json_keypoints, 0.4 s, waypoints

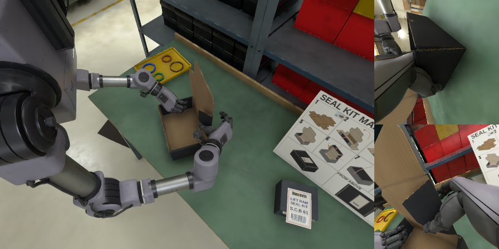R 441 -39 147, -8 86 -50, 99 13 7, 78, tips 16 -2 124, 24 90 126, 5 91 126, -15 90 122, -36 86 110. L 356 144 30, 72 10 -69, -9 99 5, 4, tips 12 -37 123, 21 -55 124, 5 -56 124, -12 -56 121, -30 -54 109. Base. Camera 275 -452 841, 8 52 -85, 96 -26 -6
{"right": {"points": [450.7, -143.0, 206.9, 393.0, -45.8, 143.5, 489.6, -33.1, 150.4], "thumb": [15.8, -2.3, 124.1], "index": [24.4, 90.2, 125.7], "middle": [5.0, 90.6, 125.7], "ring": [-14.7, 90.2, 121.6], "little": [-36.3, 86.2, 109.9]}, "left": {"points": [269.1, 132.3, 112.4, 354.5, 155.9, 30.6, 356.5, 132.4, 29.3], "thumb": [11.8, -37.1, 123.3], "index": [21.2, -55.3, 124.3], "middle": [5.0, -56.1, 124.0], "ring": [-11.6, -55.9, 121.1], "little": [-29.6, -54.3, 108.9]}, "base": [0.0, 0.0, 0.000]}

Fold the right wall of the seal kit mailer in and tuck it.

{"right": {"points": [456.8, -139.8, 207.2, 403.0, -42.0, 143.8, 493.0, -30.6, 150.3], "thumb": [16.3, 5.0, 123.9], "index": [24.5, 90.4, 125.7], "middle": [5.0, 90.1, 125.7], "ring": [-14.6, 89.6, 121.7], "little": [-36.9, 89.6, 108.5]}, "left": {"points": [267.1, 131.4, 106.1, 353.8, 153.7, 25.6, 355.5, 133.8, 24.4], "thumb": [18.7, -68.9, 107.4], "index": [20.2, -40.5, 118.1], "middle": [5.0, -50.0, 121.0], "ring": [-11.5, -51.9, 120.0], "little": [-29.6, -53.3, 108.9]}, "base": [0.0, -0.1, 0.000]}
